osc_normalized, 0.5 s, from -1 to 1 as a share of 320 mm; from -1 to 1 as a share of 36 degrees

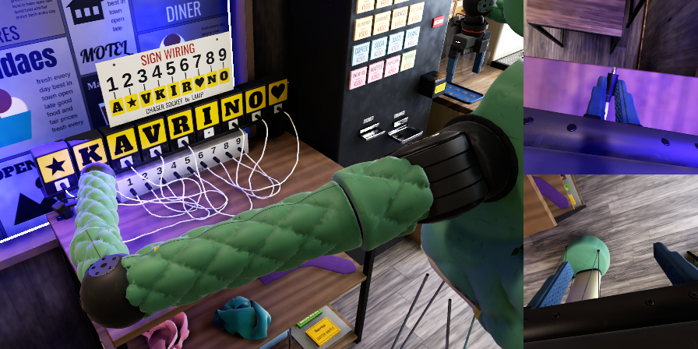R 508 -399 367, 0 0 -100, 0 -100 0, 110. L 743 749 66, 1 42 -91, 100 -2 0, 13. Base. Camera -305 800 928, 71 -42 -57, -53 -85 -2

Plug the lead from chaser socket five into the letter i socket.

[0.000, -0.003, -0.001, 0.000, 0.000, 0.000, -1.00, 0.134, -0.395, 0.160, 0.002, -0.001, -0.637, 0.99, 0.000, 0.000, 0.000]
